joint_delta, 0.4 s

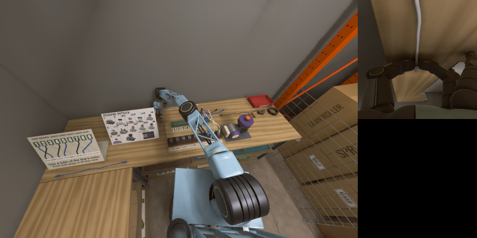R joints -15 99 66 28 130 -70 12, 825 506 6, -20 30 -93, -92 -39 7, 6, tips 0 -18 157, 30 118 162, 0 12 160, -30 98 176. Torso joints 660. Base. Head 3 53. Camera 14 207 1004, 60 3 -80, 5 -100 0

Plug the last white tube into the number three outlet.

R528470499565495512531494t500511495i500487509m500483490r500498500 B500500500
